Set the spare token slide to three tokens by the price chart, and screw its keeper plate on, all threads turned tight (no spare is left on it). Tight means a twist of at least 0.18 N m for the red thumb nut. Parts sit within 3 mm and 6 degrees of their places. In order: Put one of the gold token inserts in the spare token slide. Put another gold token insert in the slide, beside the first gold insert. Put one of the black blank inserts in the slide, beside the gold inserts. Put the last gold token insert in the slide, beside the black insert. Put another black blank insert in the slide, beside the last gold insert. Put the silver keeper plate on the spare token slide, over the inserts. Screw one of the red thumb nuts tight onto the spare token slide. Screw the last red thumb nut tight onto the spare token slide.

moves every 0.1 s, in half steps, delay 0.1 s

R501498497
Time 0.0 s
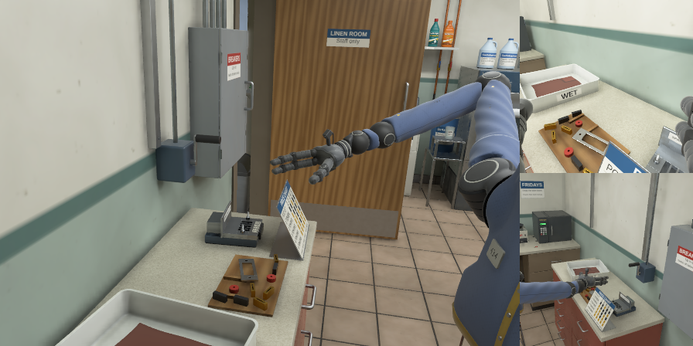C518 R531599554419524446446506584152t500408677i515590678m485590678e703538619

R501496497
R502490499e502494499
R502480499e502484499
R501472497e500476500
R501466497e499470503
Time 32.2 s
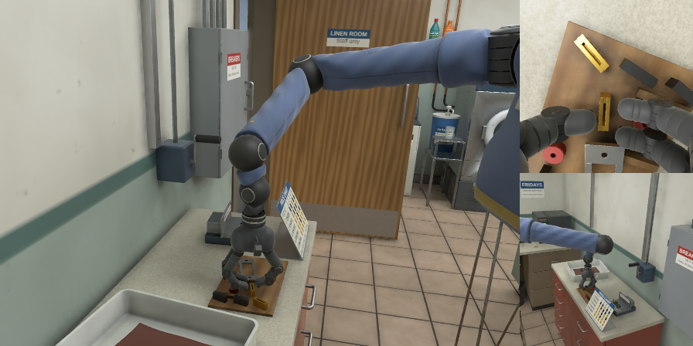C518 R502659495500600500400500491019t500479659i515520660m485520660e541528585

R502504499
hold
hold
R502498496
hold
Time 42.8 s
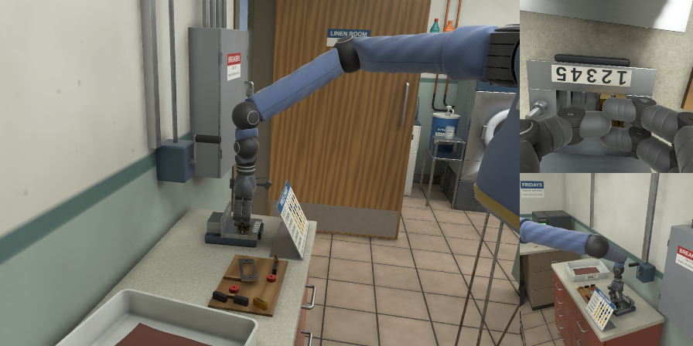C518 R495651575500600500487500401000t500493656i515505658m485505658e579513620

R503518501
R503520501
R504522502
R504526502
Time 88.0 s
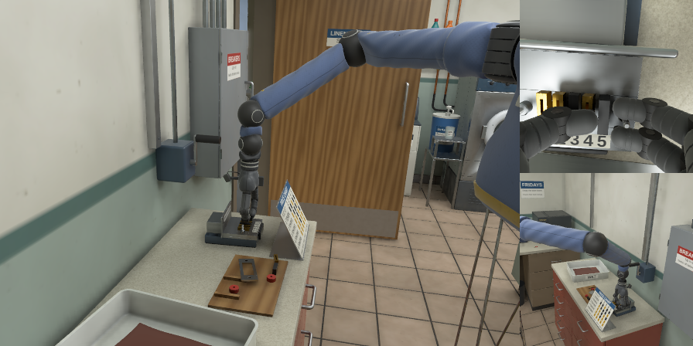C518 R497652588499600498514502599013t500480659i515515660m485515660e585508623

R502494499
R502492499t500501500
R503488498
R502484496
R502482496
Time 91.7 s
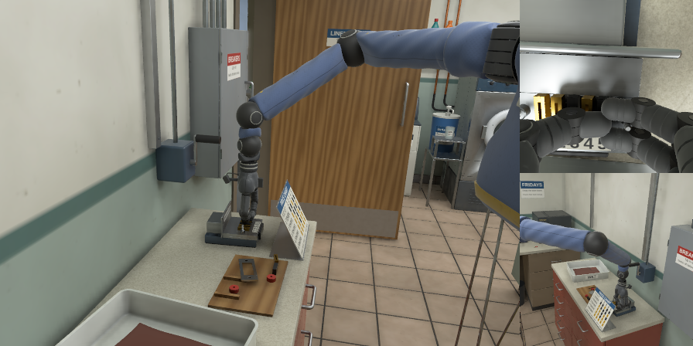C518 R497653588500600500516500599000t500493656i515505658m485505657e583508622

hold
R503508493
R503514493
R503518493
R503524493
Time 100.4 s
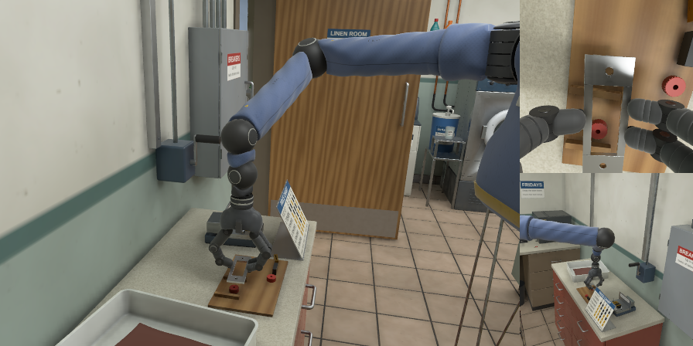C518 R493653506500600499599500485037t500469659i515529660m485529660e543517589

R499536484
R501524494
R501512497
hold
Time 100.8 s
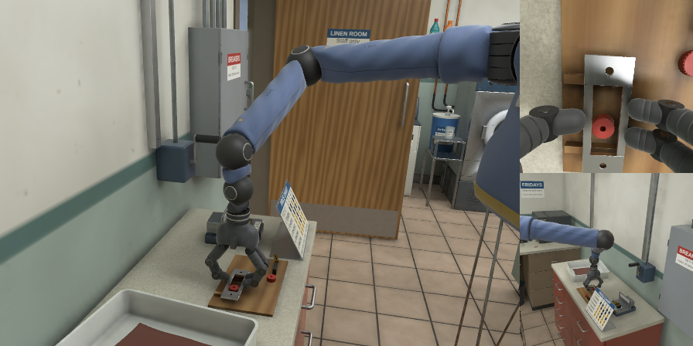C518 R492661501500600500598500480037t500469659i515529660m485529660e539522583

hold
hold
Rt500505498i500496499m500496499
Rt500502500i500499500m500499500
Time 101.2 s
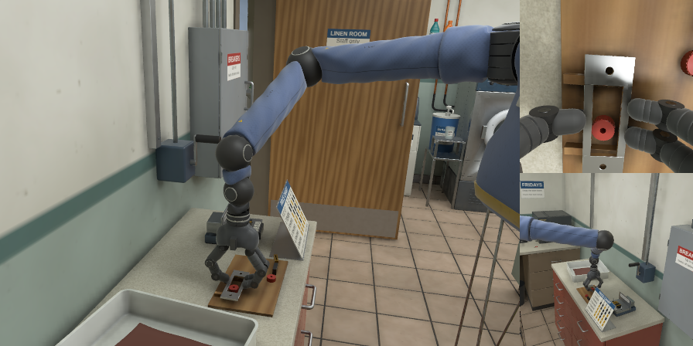C518 R492661501500600500598500480038t500469659i515529660m485529660e539522583

Rt500499500i500501500m500501500
Rt500497500i500502500m500502500
Rt500496500i500504500m500504500
R503498498t500495501i500505501m500505500
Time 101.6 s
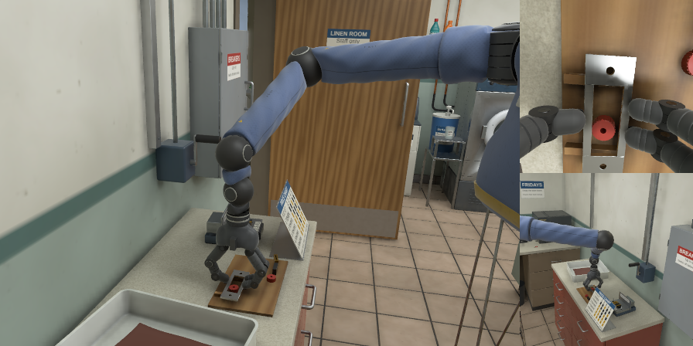C518 R492661501500600500598500480039t500468659i515530660m485530660e539522583

Rt500494507i500512513m500512512
Rt500485517i500517517m500516517
Rt500478516i500524515m500523515
Rt500473510i500528508m500526508
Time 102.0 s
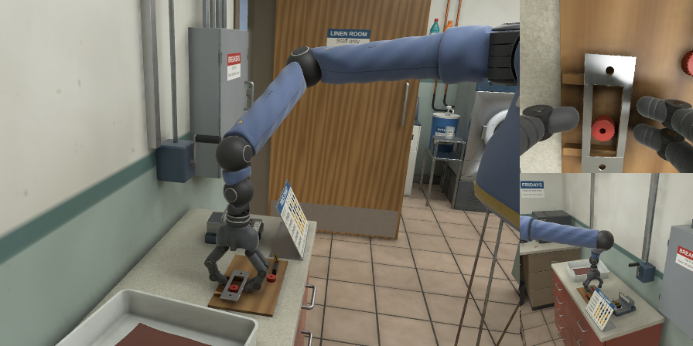C518 R492661501500600500598500480060t500459667i515541670m485542670e539522583

Rt500470503i500537503m500532503
Rt500471499i500540498m500542497
Rt500482498i500539495m500536494
Rt500491499i500531492m500511498
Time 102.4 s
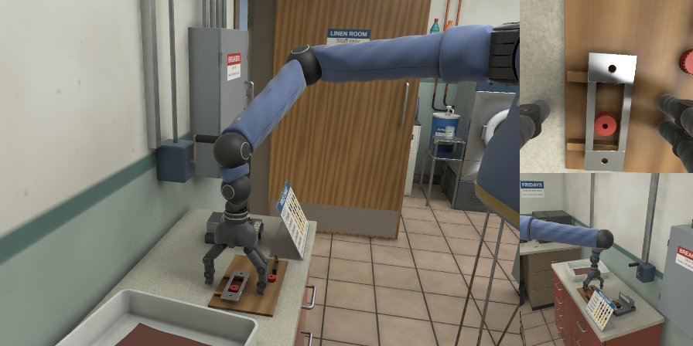C518 R491660501502600500598498480129t500423677i515573679m485577678e539521583

R504502500500502504500i500516495m500494502
Ri500505498m500488504
Rt500501500i500488504m500487504
Ri500483506m500487504
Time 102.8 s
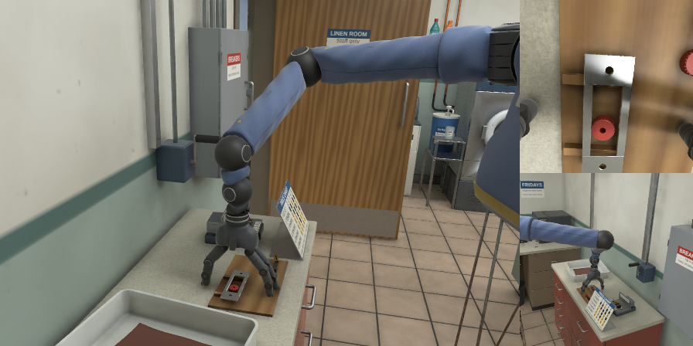C518 R492661501501600500598499479152t500414676i515603672m485592675e539522583

Ri500485505m500487504
Ri500490503m500487504
R499498498i500492502m500487504
R500492500i500492502m500487504
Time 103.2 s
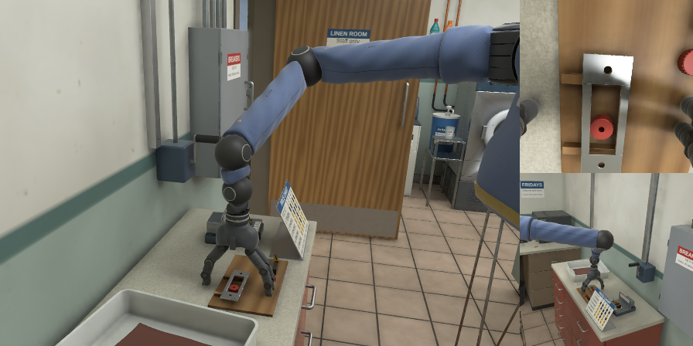C518 R492661501502600499598498479150t500415676i515588677m485587677e539522583

R502486499i500493502m500488503
R502476499i500497501
R502468496i500501500m500498501
R502466496501504502500i500503499m500507498
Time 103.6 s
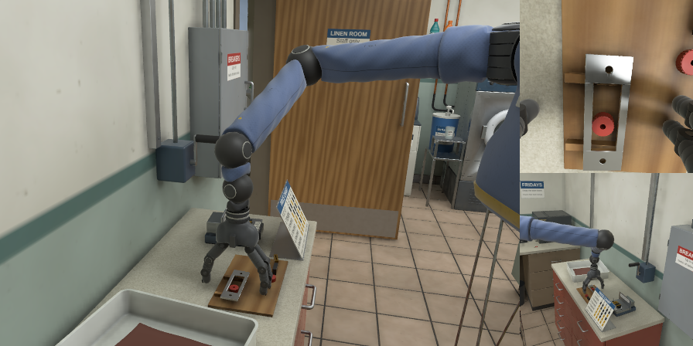C518 R492658501501600500598499479139t500415676i515581679m485575680e539521584

R502468496500512500500m500508498
R503474498500526500500m500507498e504492507
R502482499501540502500i500501500e504496507
R502486499499544503500e507506507
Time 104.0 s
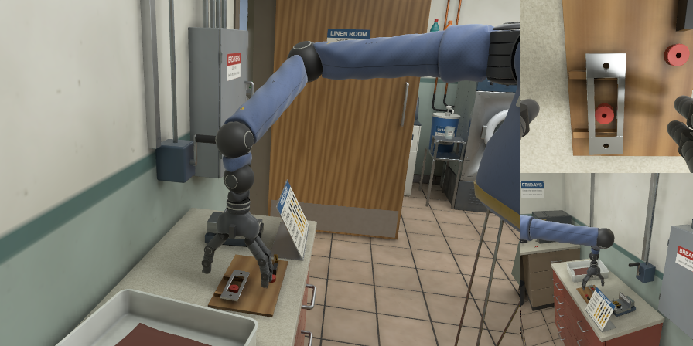C518 R492653501500600500596500473144t500415676i515583678m485581679e540518585

R502488499499544503500e507508507
R502490499499542503500e508508509
R503490498499542503500e506510506
R503490498498542501500e506510506
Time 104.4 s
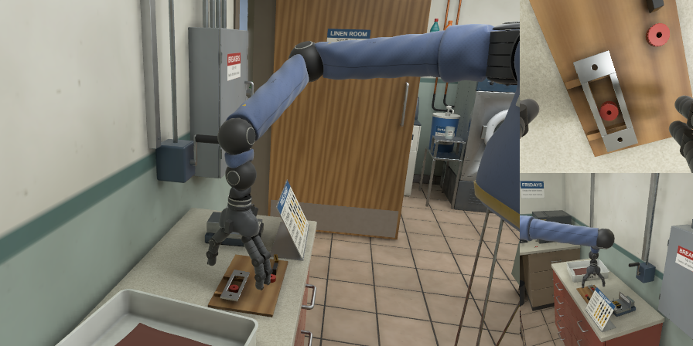C518 R492650501498600500583502444145t500415676i515584678m485583678e541519587

R502490496498542501500e505510504
R502490496498540501500e505510504
R502490496498540501500e505508504
R502492499500542500500e502504503
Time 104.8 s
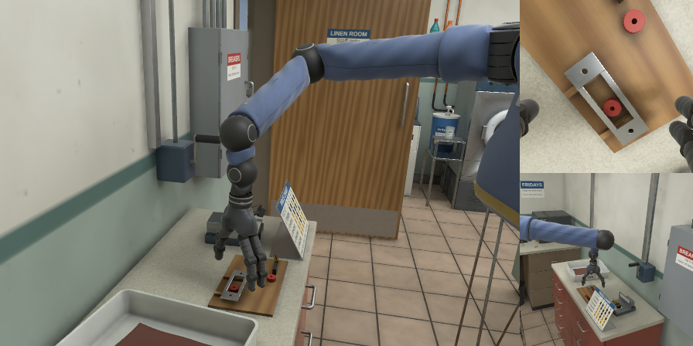C518 R492649501497600500559502419145t500415676i515584678m485583678e543520588

R501488497500542500500
R501490497499542498500
R501488497499542498500
R502490499499540498500
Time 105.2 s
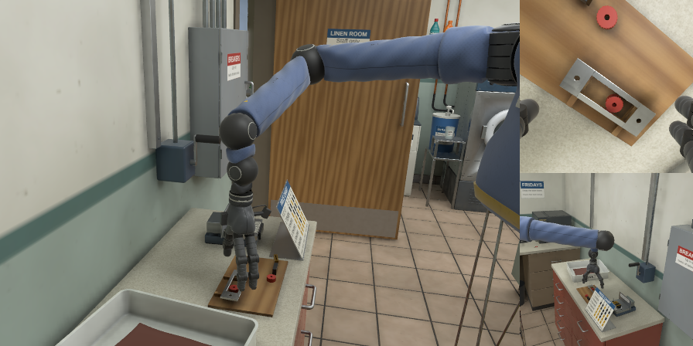C518 R492647501497600500531501405145t500415676i515584678m485583678e543521588

R501490497499540498500
R502490496499538498500
R501490494499536498500
R501492494499530498500
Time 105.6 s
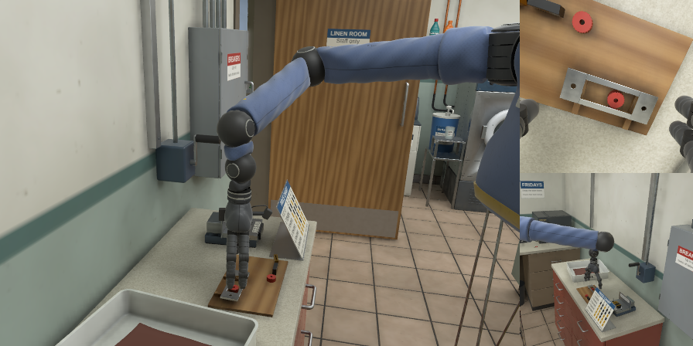C518 R492646501498600500506500400145t500415676i515584678m485583678e543522588

R500496496501524497500e498504497
R501500494501520497500
R500502493502514499500
R501502494500508500500
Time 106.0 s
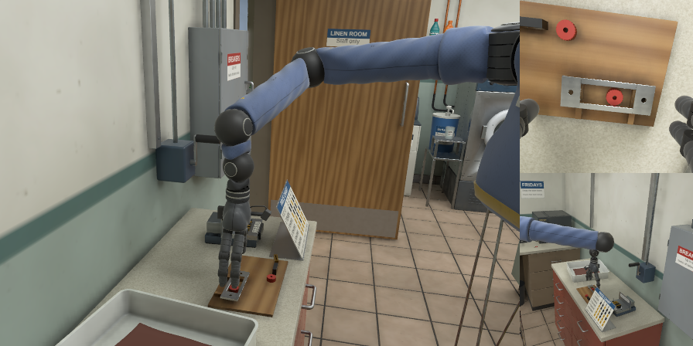C518 R491645500500600500485500401145t500415676i515584678m485583678e543523587

hold
R502498499
hold
hold
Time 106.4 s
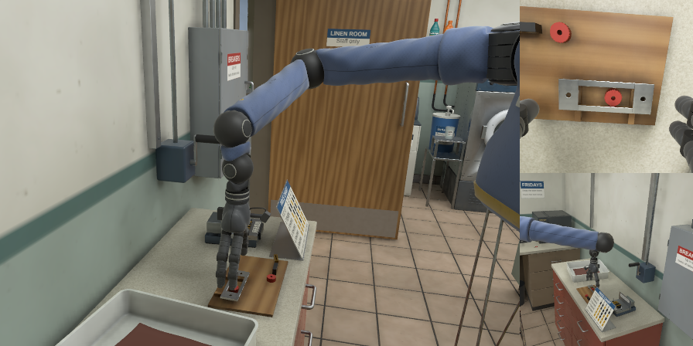C518 R491646500500600500479500402145t500415676i515584678m485583678e542524587

hold
R502510496502500503500
R503524498502500506500
R506538498500498507500e506522501
R506542498500498507500e506522501
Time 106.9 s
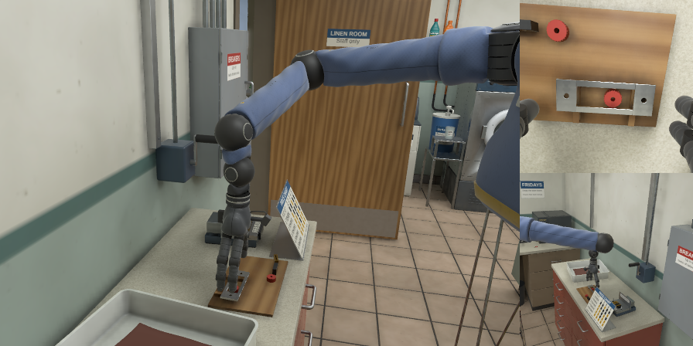C518 R491648500498600501479500402145t500415676i515584678m485583678e542525587

R505538497502500506500
R502528496
R502520499
R502514499
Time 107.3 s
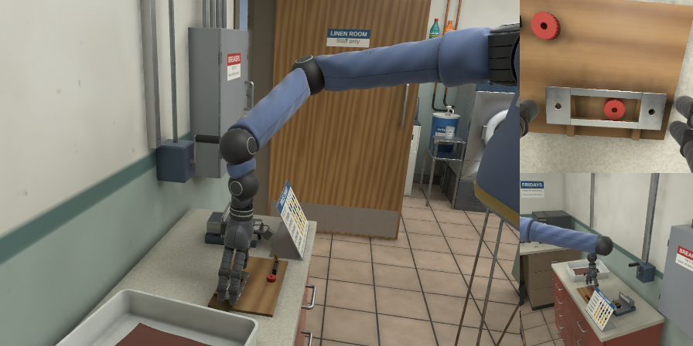C518 R491657499495600501480500402145t500415676i515584678m485583678e543529586

R502506499
R503500498
hold
hold
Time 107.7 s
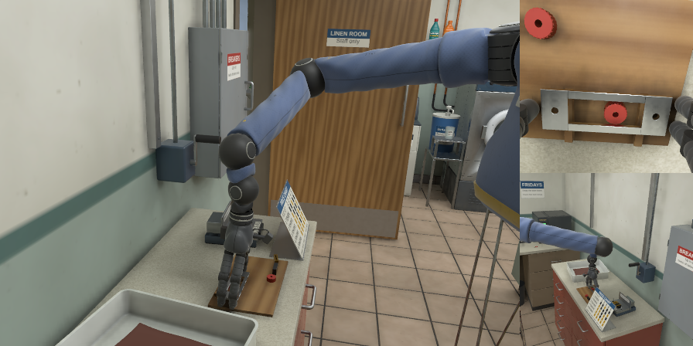C518 R492659500494600501480500402145t500415676i515584678m485583678e543530586

Rt500506500i500495500m500496500
Rm500495500
Rt500505500i500495500m500495500
Rt500502500i500495500m500495500
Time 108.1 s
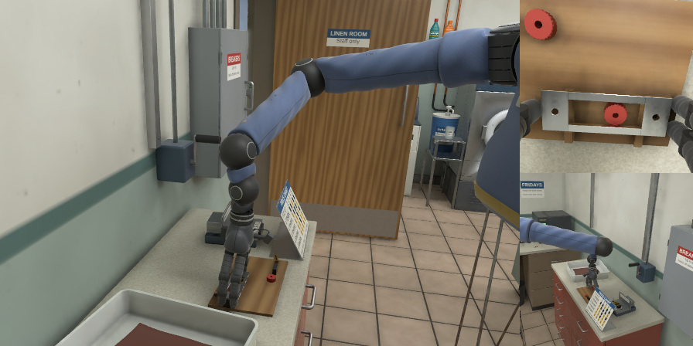C518 R492659500494600501480500402136t500420676i515579678m485579678e543530586

Rt500497500i500495500m500495500
Rt500498500i500499500m500499500
Rt500507502i500496501m500497501
Rt500517503i500492502m500492502
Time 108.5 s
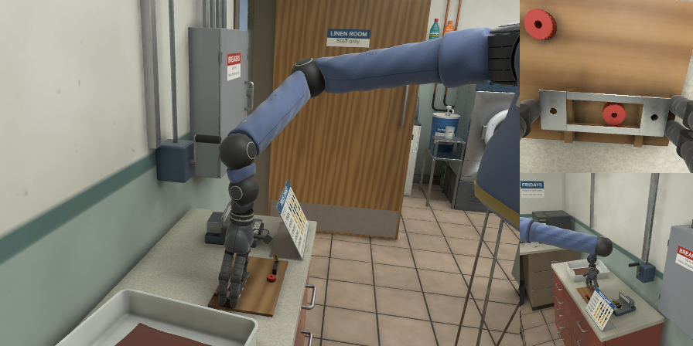C518 R492659500494600501480500402134t500418676i515576678m485575678e543530586

Rt500520504i500485503m500485503
hold
Rt500519502i500483502m500483502
R501494497
R502486499
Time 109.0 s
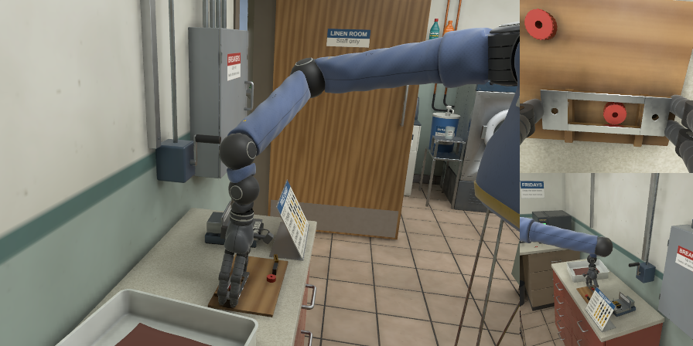C518 R492659500494600501480500402130t500422677i515575679m485575679e543530586

R502468499
R503448501
R503424505499500503500e509462518
R506406513499498506500e519452530
